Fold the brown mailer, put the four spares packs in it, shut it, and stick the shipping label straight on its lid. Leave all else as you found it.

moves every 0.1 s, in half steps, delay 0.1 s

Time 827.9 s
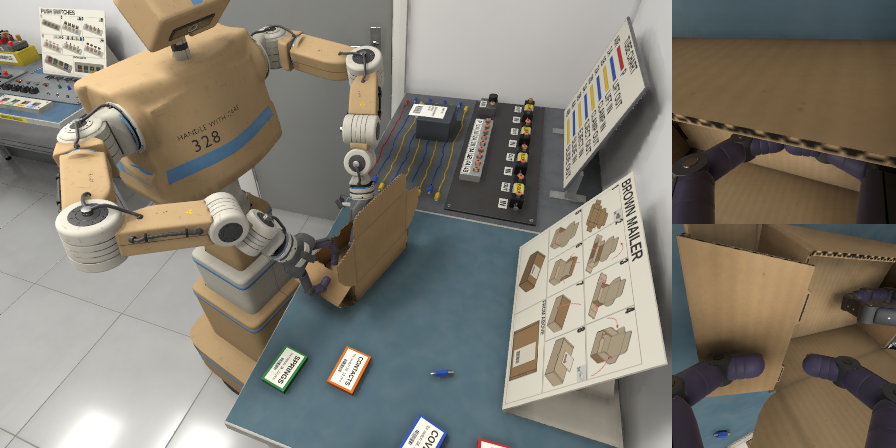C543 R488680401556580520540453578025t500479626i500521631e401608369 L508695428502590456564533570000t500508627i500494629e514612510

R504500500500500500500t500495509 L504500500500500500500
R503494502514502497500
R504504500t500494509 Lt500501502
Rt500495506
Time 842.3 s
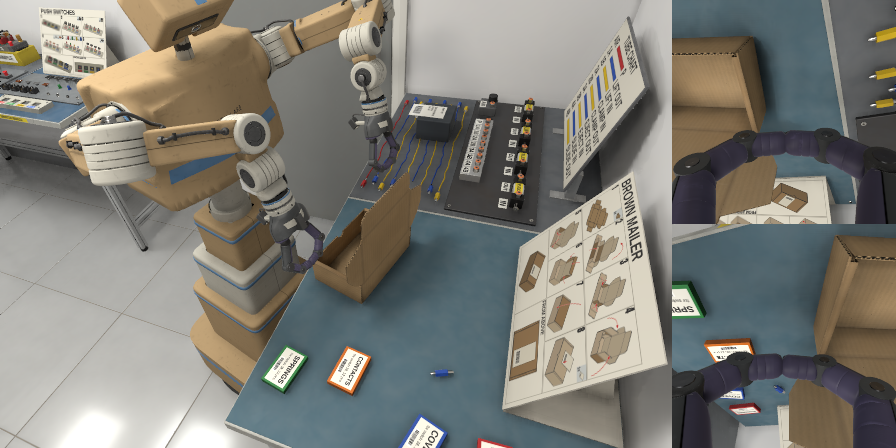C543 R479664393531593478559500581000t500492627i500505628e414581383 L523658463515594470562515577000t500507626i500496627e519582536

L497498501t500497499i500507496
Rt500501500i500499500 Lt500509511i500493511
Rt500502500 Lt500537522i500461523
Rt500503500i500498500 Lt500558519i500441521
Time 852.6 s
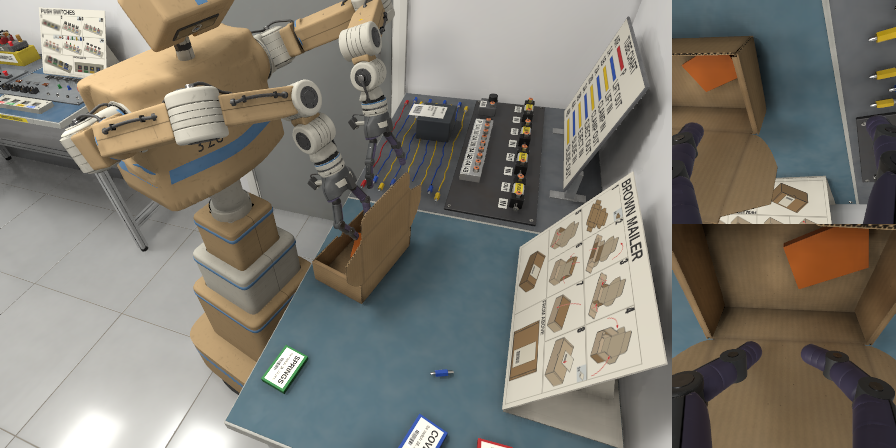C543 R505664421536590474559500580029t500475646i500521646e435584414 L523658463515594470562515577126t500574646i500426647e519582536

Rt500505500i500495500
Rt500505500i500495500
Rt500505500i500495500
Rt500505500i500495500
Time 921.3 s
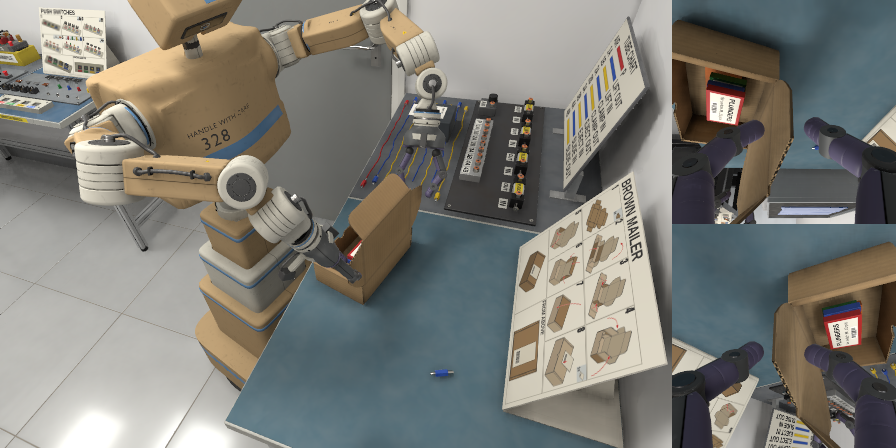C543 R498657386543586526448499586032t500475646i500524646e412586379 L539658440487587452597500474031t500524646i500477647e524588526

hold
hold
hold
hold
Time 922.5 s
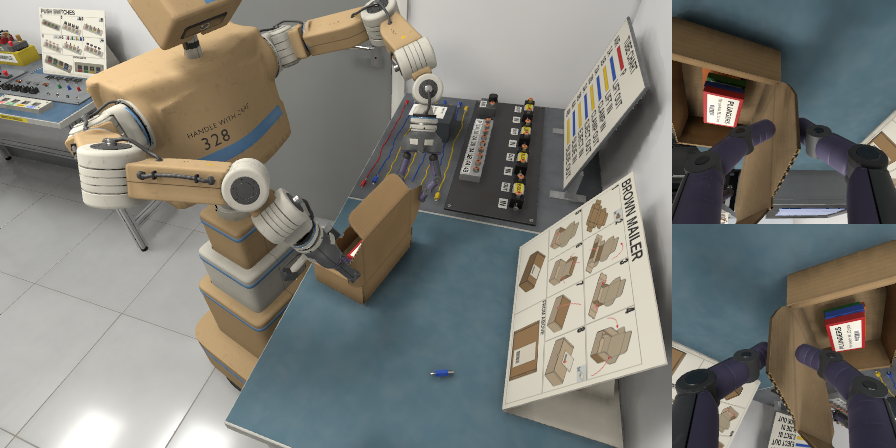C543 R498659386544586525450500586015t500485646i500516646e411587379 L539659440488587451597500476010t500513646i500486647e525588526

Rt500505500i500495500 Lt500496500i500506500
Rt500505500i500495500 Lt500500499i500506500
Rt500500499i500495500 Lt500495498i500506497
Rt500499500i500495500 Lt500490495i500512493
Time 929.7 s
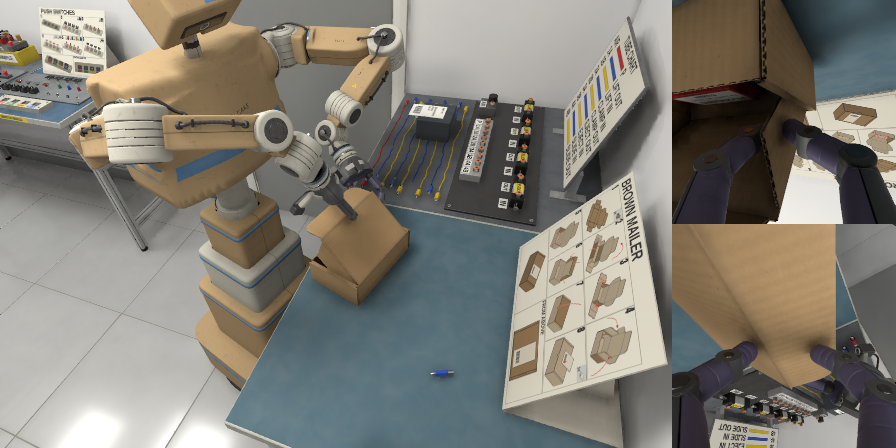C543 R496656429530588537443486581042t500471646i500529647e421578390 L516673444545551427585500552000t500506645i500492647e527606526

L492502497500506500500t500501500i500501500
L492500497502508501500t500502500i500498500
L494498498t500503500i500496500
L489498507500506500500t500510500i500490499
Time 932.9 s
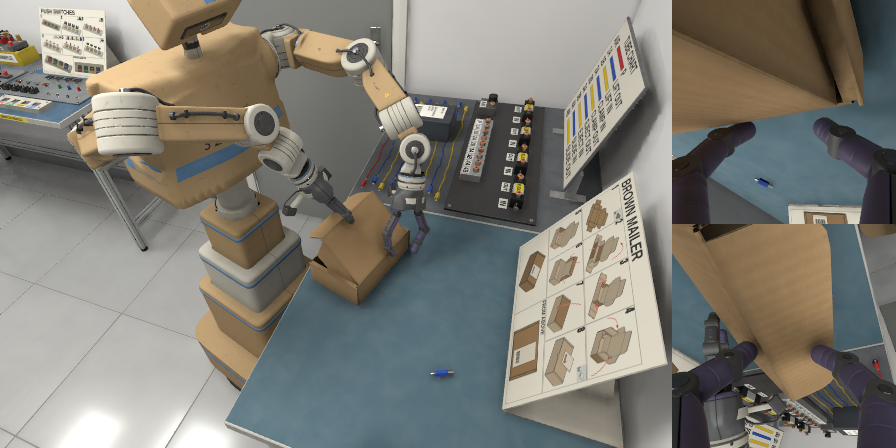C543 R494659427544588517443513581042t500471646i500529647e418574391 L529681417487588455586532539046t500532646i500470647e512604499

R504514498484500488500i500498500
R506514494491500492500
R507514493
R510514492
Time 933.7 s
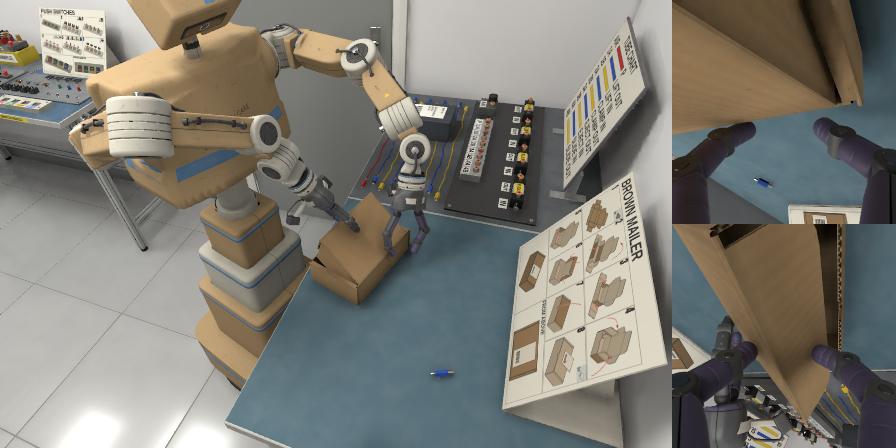C543 R497665425552585508445526579043t500471646i500530647e421577392 L529681417487588455586532539046t500532646i500470647e512604499

hold
hold
Ri500495500
hold
hold
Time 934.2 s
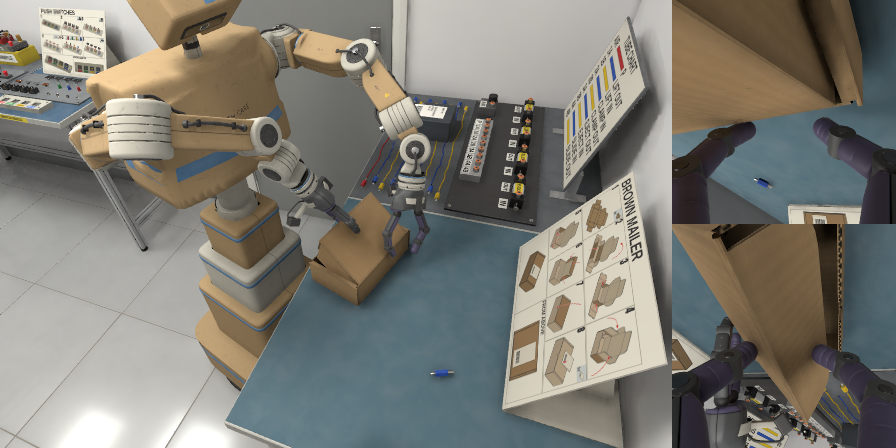C543 R497665425552585509445525579043t500471646i500530647e421577392 L529681417487588455586532539046t500532646i500470647e512604499

hold
R501504498i500495499 L497496505
R500510500
R497516501 L498498503
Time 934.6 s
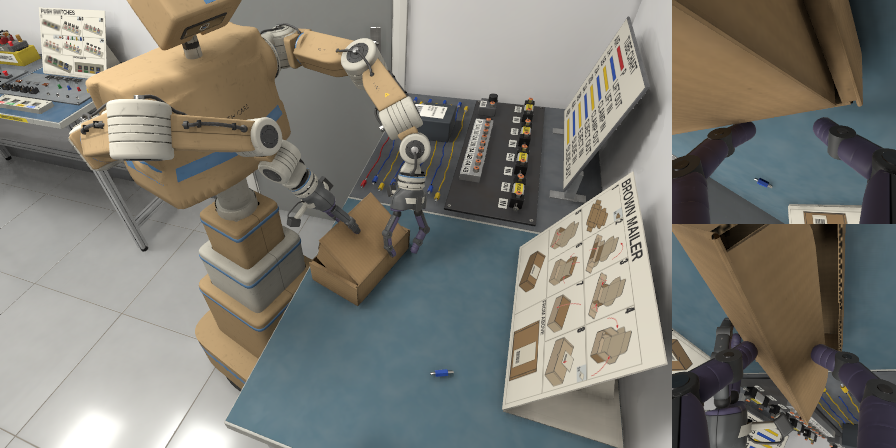C543 R497666425552585509445525579042t500471646i500529646e421577392 L529681418487588455586532539046t500532646i500470647e512604499

R496516502498502499500
R495516504497502498500
R492518505495500497500
R491518506497500498500
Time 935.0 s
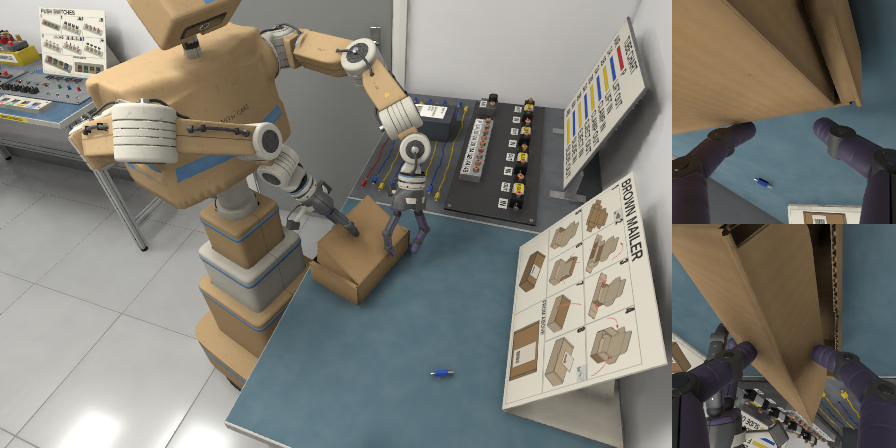C543 R496669426553584507445528579043t500470646i500530647e422579392 L529681418487588455586532539046t500532646i500469647e512604499

R491514506498502499500i500495499
R492512505t500505499i500490498e507504504
R493512503t500507499
R492512505494500494500
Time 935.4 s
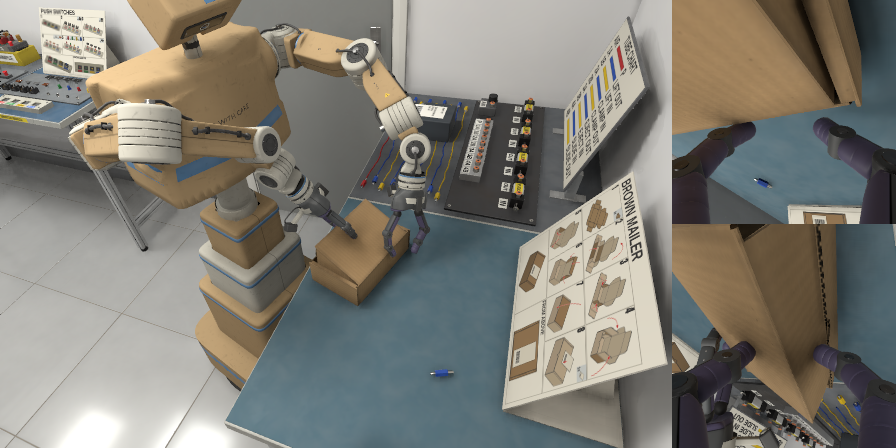C543 R495671427555584505446530578045t500469646i500531647e424580393 L529681418487588455586532539046t500532646i500469647e512604499

R492512505487502487500
R492512505483502482500
R492512505484502485500
R492508505500502500500
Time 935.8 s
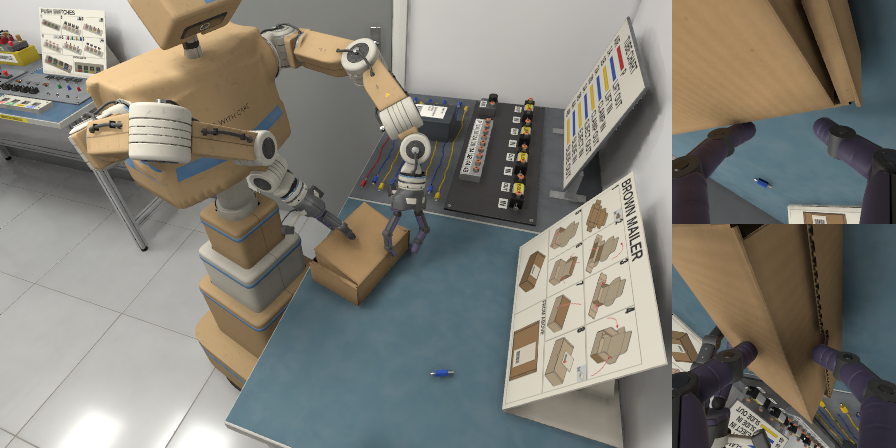C543 R494674428563578497450543575042t500471646i500530646e426581395 L529681418487588455586532539046t500532646i500469647e512604499

R492506505515500517500 L501492506
R492504505524498525500 L514464519499500497500
R492504505527498524500 L527436536499498494500
R495502504527498524500t500506499i500495499e486510477 L530434561498496489500e539438570
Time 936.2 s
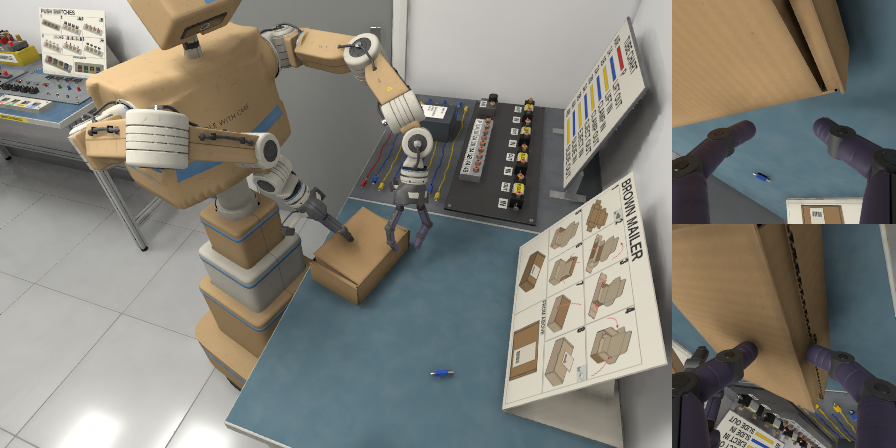C543 R493676428554584506446529579037t500471646i500525646e425582393 L532676420489588454587531539046t500532646i500469647e513601501

R495502504527498524500i500497500 L522444578495496485500
R496502502527498522500t500503500i500499501 L517448589495494482500
R497502501523500517500t500496501i500507502 L514452590495494482500
R498502499519500512500t500495501 L515454585496496483500
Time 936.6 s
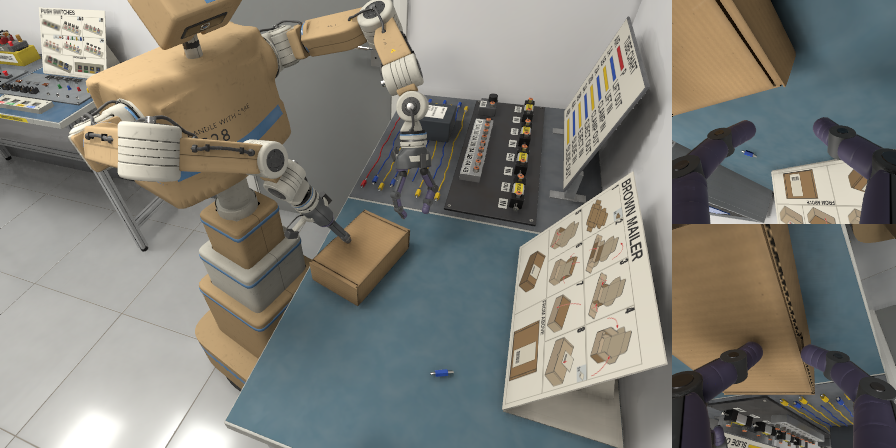C543 R492676429540589523442505581030t500475646i500522646e423584389 L537664436501587451588522542046t500532646i500469647e523588521

R498504499514500509500t500495500i500506500 L513456580496496483500
R498502499507500504500t500495501 L508472550
R498500499t500495501 L501490517501498498500
R498488496
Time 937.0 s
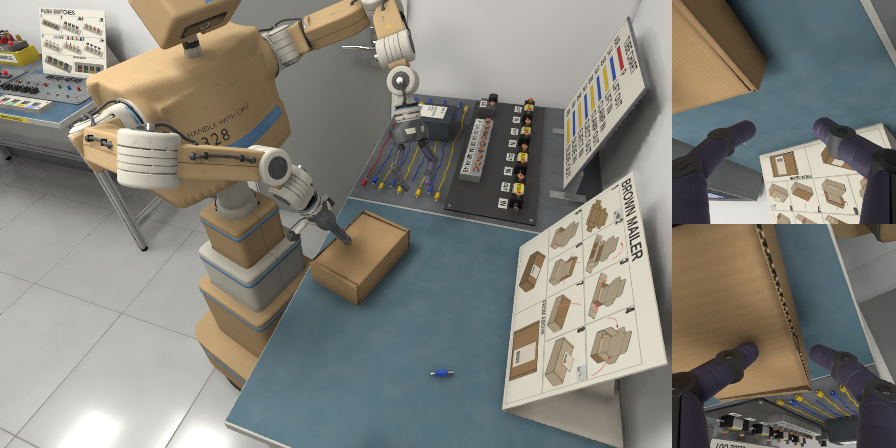C543 R492676429535589530442495581040t500471646i500528646e422587387 L540658450511585448589515543046t500532646i500469647e526583539

R497472493500502500500t500496501
R491446485492504495500t500499500
R482430472486508489500t500502500
R481442455491518492500e460456489
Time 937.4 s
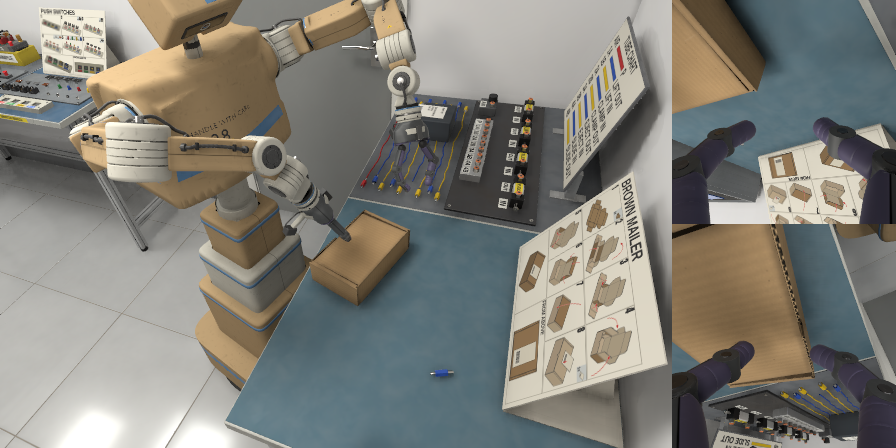C543 R491669426538589526444500583044t500468646i500529646e420583387 L540658450511585449588515544046t500532646i500469647e526582539

R484462443498526496500t500502500 L497498501
R487476438502530497500
R490482437504532498500
R490484437504532498500
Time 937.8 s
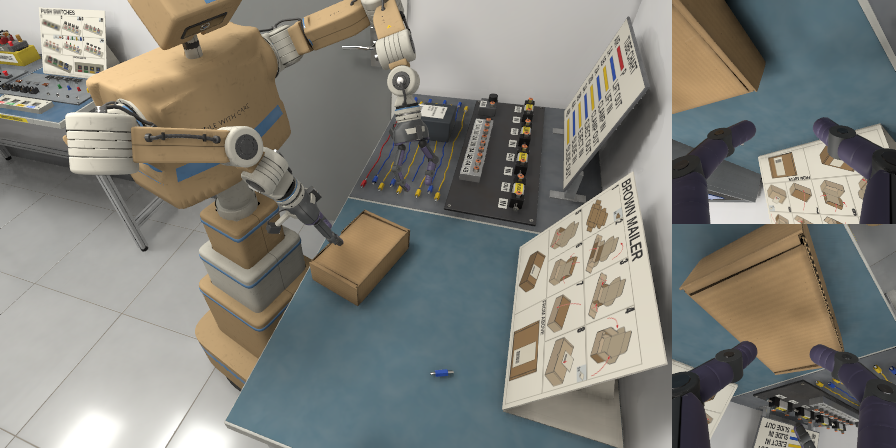C543 R488661414546588516461503592042t500470646i500529646e410576383 L540658450511585449588515544046t500532646i500469647e526582539

R489484439504530498500
R489484439503530499500
R491484442503530499500
R494488465501520498500
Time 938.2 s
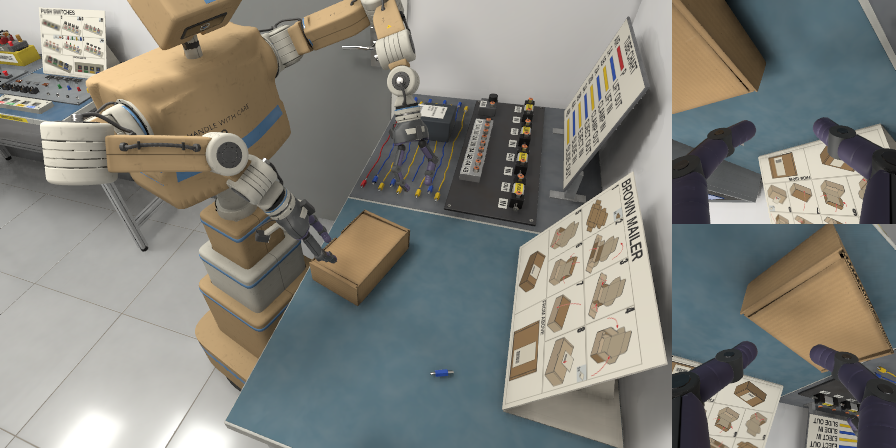C543 R487658400549587508484500599042t500470646i500529646e404576379 L540658450511585449588515544046t500532646i500469647e526582539

R496494488
hold
hold
hold
hold
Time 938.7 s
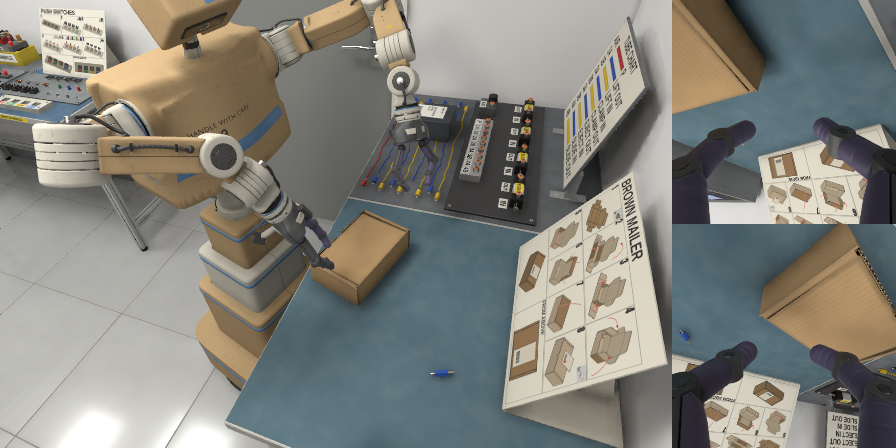C543 R486657396550586505489500599042t500470646i500529646e401576378 L540658450511585449588515544046t500532646i500469647e526582539

hold
L500496500
hold
L497498501
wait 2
B499500503
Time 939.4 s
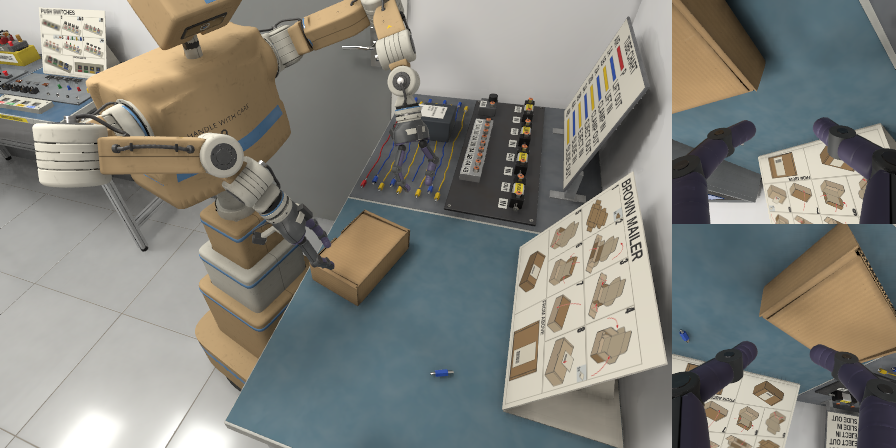C543 R486657396550586505489500599042t500470646i500529646e402576378 L540658449511585449588515544046t500532646i500469647e526582538

B498501514
B496502528
R500496504 B493502542
B491502555
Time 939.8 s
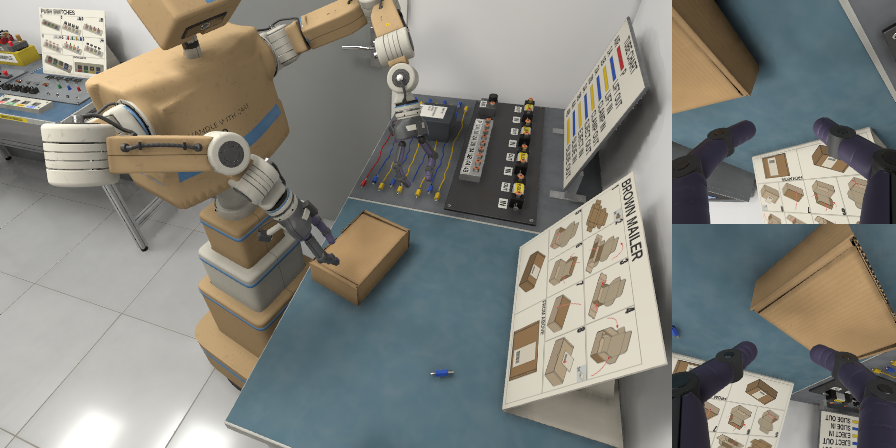C543 R490658400550586508485500599042t500470646i500529646e406576378 L542658455513585450587515548046t500532646i500469647e523582544

B490503563
B489503569
B489503571
B489503572
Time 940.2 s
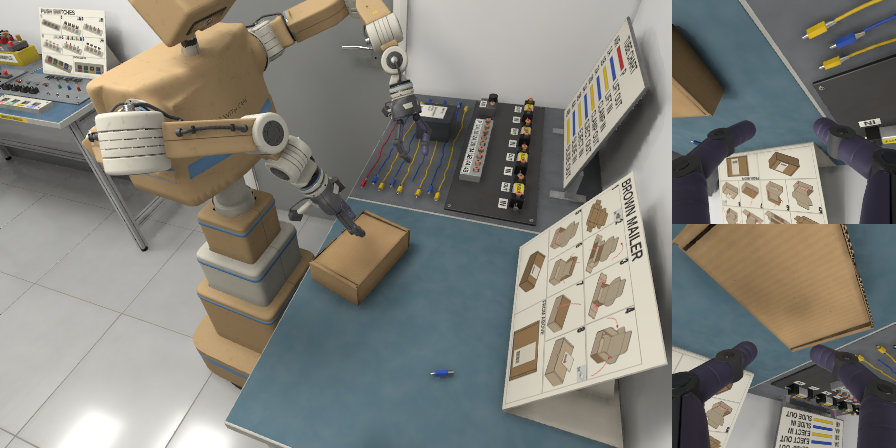C543 R504657420548586516467500594042t500470646i500529646e425576383 L544658484522585453576515563046t500532646i500469647e510582568

B489503568
B490502560
B493502549
B495502536
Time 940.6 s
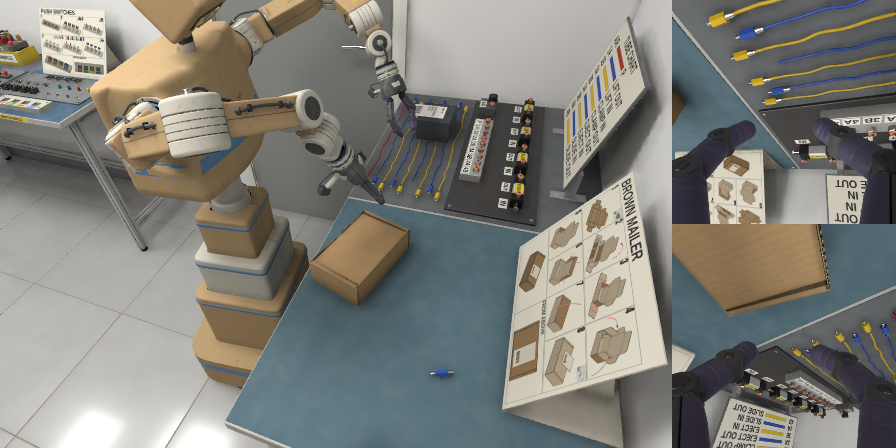C543 R513657442544587525451500587042t500470646i500529646e445576392 L542658512530585457564515576046t500532646i500469647e490583590

B497501520
hold
hold
hold
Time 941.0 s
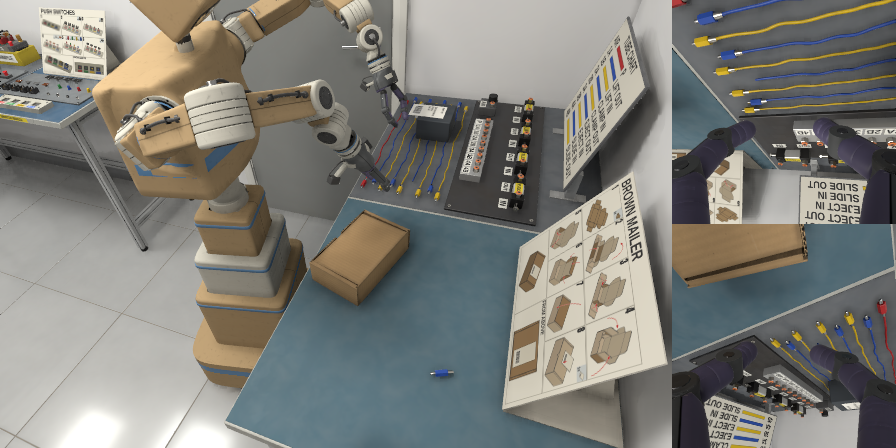C543 R517657453541587529443500582042t500470646i500529646e451576396 L538658526534585460556515581046t500532646i500469647e483583596

hold
hold
R478498464500510500500t500504499i500497500 L499496521489492507500t500497501i500504500
R458498428500518500500t500506499i500496500 L503494540475486513500t500490501i500505500
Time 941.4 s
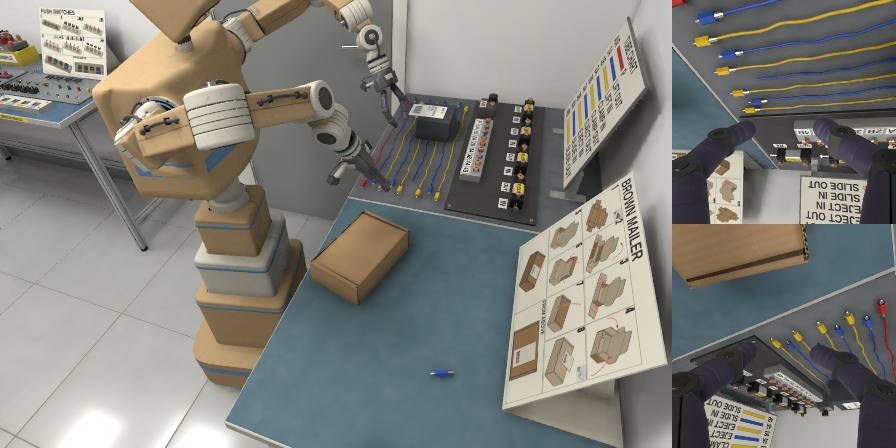C543 R516657453541586529443500582042t500470646i500529646e451576396 L538658525534585460556515581046t500532646i500469647e483582596

R449496416500520500500t500505500i500496500 L502492546471484515500t500494500i500505500
R451496417500522500500t500504500i500496500 L502494546473482516500t500494500i500505500
R453498418500522500500t500504500i500496500 L504494545471482515500i500505500
R451500417499522502500t500504500i500496500 L506496546471482515500t500495499i500506499
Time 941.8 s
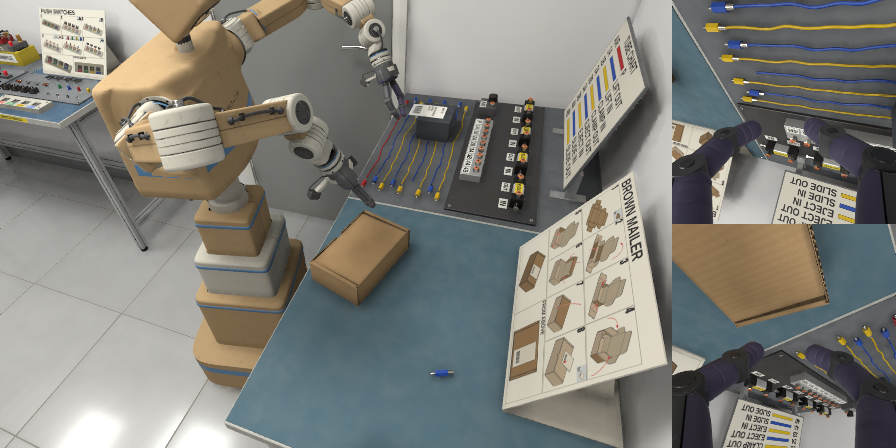C543 R507657436546586522456500590031t500476646i500524646e440577383 L539657534530580448544536582033t500524646i500475647e479588609

R452498415499522502500t500504500i500496500 L503494547471482515500t500488496i500516495
R452498415499522502500t500504500i500496500e437536450 L503494547471482515500t500501500i500501500
R451498417499522502500t500504500i500496500e436544455 L503494544471484515500t500504501
R452500415499522502500t500504500i500496500 L503496544473484516500
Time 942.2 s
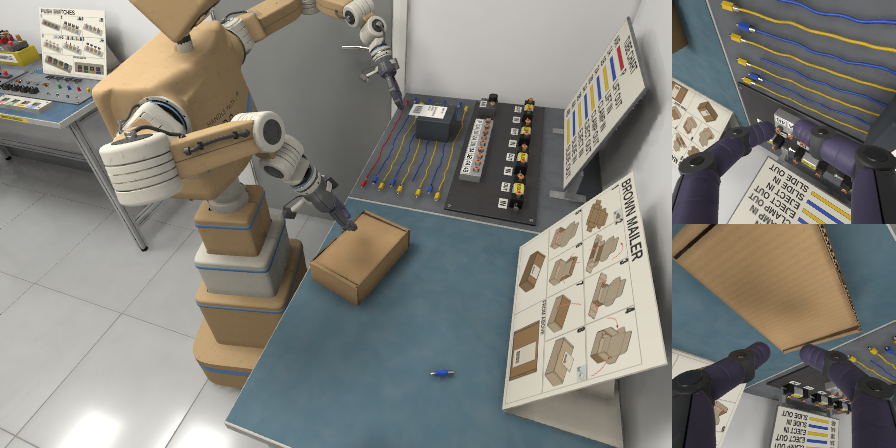C543 R497657418549586515471500596022t500482646i500520646e425583371 L541656544530571436527558577013t500515644i500486644e473595620

R454498416499522502500t500504500i500496500 L503496547473482516500
R455498422499520502500t500504500i500496500 L503496547470482517500
R471498453499512502500t500504500i500496500 L502498546471482515500
R489498484t500504500i500496500 L504500545471482515500
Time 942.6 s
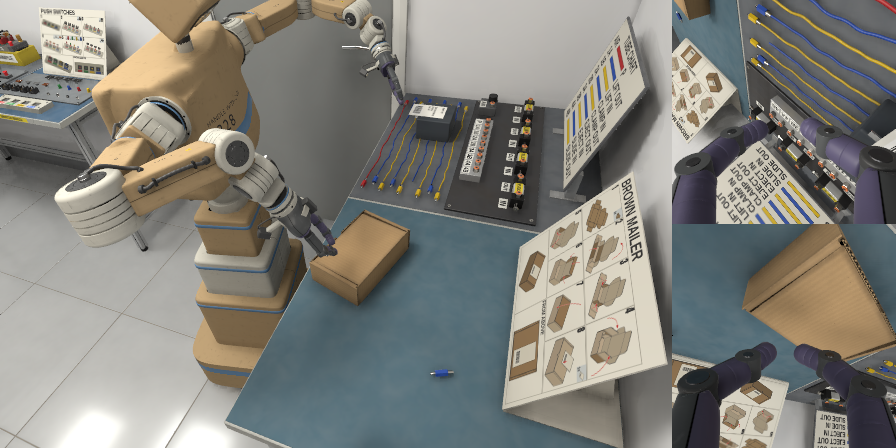C543 R488657401550586508485500599013t500486646i500516646e409592363 L542655552530562428512573567025t500521646i500480646e467601627

Rt500504500i500496500 L504502545471482515500
Rt500504500i500496500 L503504547471482515500
Rt500504500i500496500 L502506546471482515500
Rt500504500i500496500 L501506543471484515500
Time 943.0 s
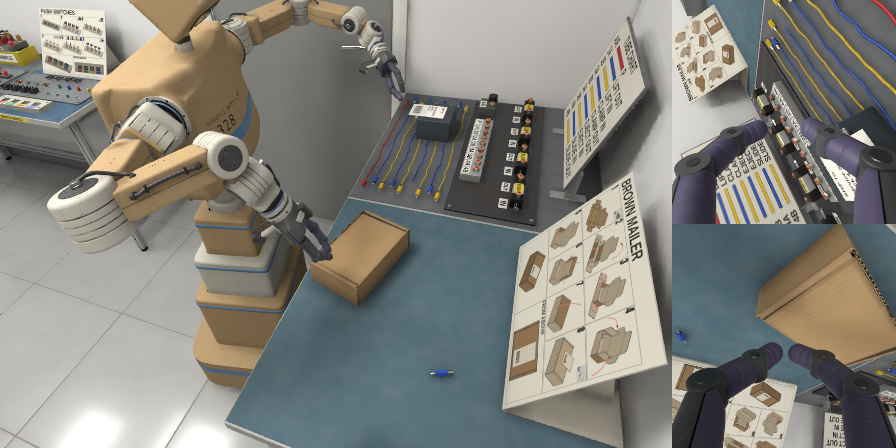C543 R486658397549587506488500599002t500492646i500511646e408593363 L543656563535548419492587548026t500521646i500479646e462607631

Ri500496500 L503506544471482515500
Rt500501500i500499500 L503510544473482513500
Rt500508496i500488494 L504526543471482515500
Rt500504498i500494497 L505544536475484513500
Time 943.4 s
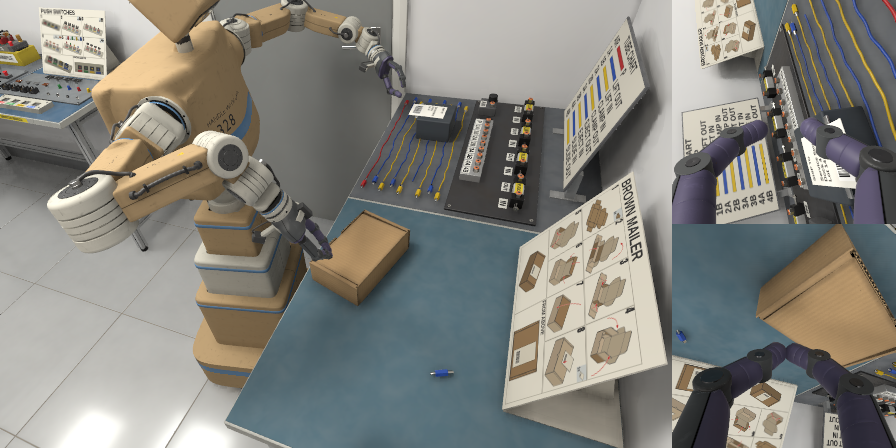C543 R486657397549587506488500599000t500494646i500508647e408593363 L544657573541535415476593527026t500521646i500479646e457613634

L506570520484490506500
Rt500503499 L506584506493496503500
Ri500495498 L501558498
L499518497
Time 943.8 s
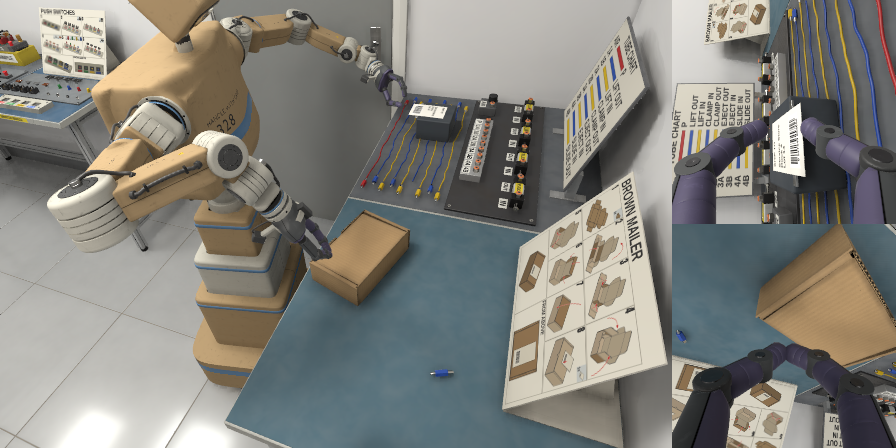C543 R486657397549587506488500599000t500495646i500508646e408593363 L546672578544527415468594513026t500521646i500479646e459624631

hold
hold
Rt500503498i500496498
hold
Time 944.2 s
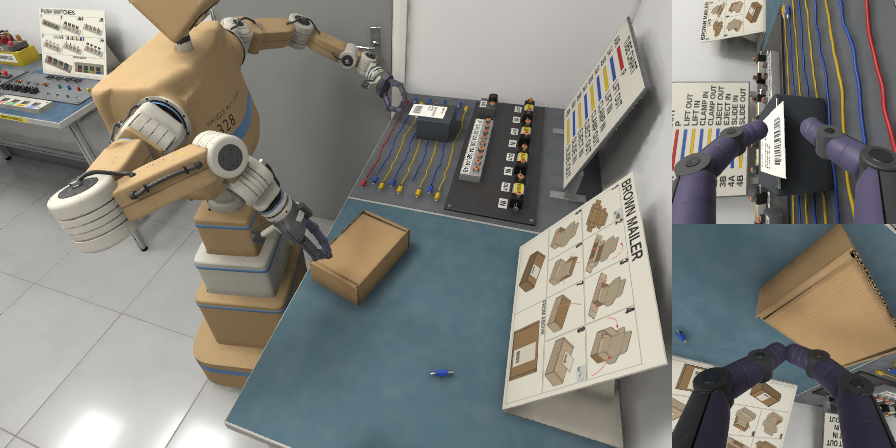C543 R486657397549587506488500599000t500495646i500508646e408593363 L546674578545527415468594513026t500521646i500479646e460626630

R500498500
Rt500502499
R498496499
R498496499
hold
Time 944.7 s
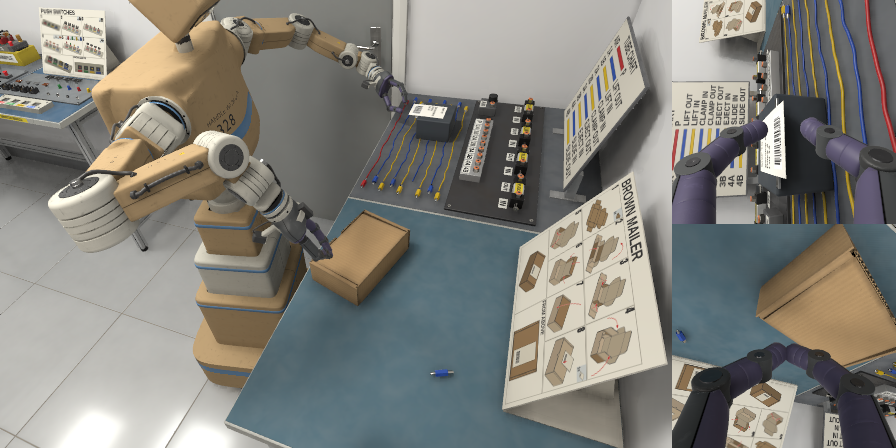C543 R486657397549587506488500599000t500495645i500508646e408593363 L546675578545527415468594513026t500521646i500479646e460626630

hold
L512504496500498500500
L526510493
L531508489
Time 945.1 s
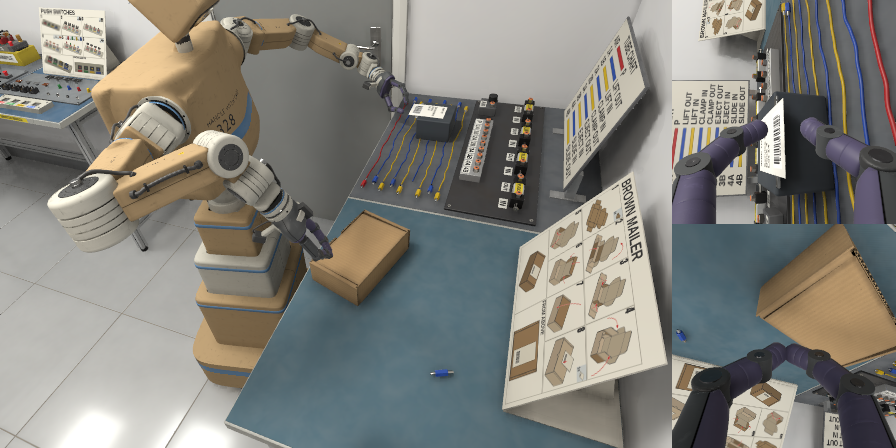C543 R486657397549587506488500599000t500494645i500508646e408593363 L548675577545527415468594513026t500521646i500479646e461626629

Rt500502499 L529502488
L521498490
L511498493
hold
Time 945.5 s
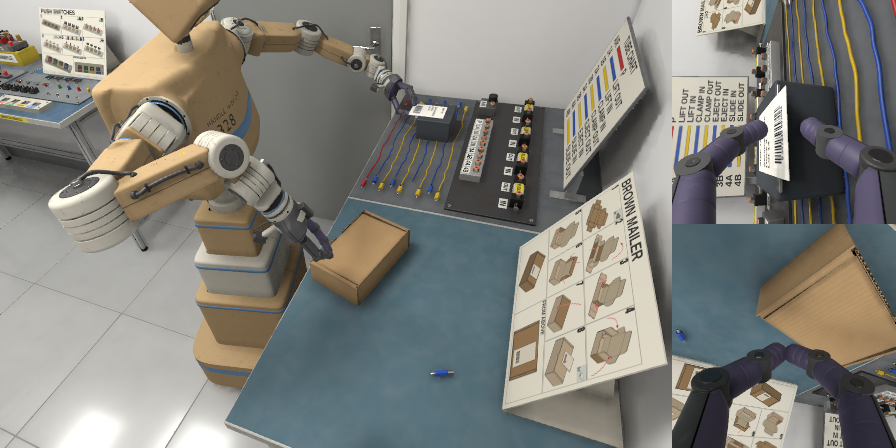C543 R487657397549587506488500599000t500494645i500508646e408593363 L554677575545527415468594513026t500521646i500479646e466629623

hold
L497496501
Ri500497499
Lt500496500i500505500
Rt500502499
Lt500496500i500505500
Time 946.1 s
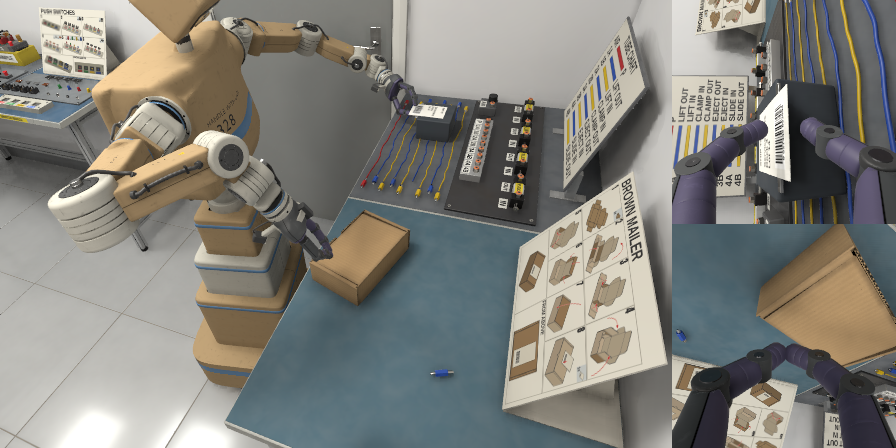C543 R486657397549587506488500599000t500494645i500508646e408593363 L554677575546527415468594513024t500521646i500480646e467629623

Lt500496500i500505500
Lt500496500i500505500
Lt500496500i500505500
Lt500496500i500505500
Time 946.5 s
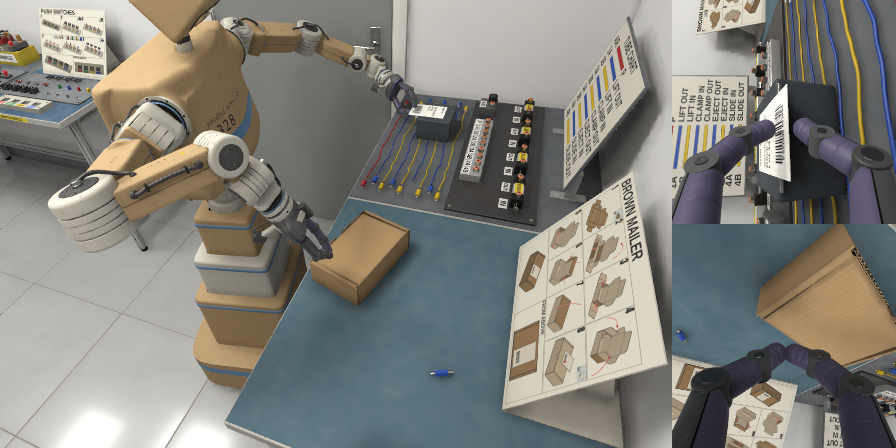C543 R486657397549587506488500599000t500494645i500508646e408593363 L554677575546527415468594513012t500515646i500486647e467629623

Lt500496500i500505500
Lt500496500i500505500
Lt500496500i500505500
Lt500496500
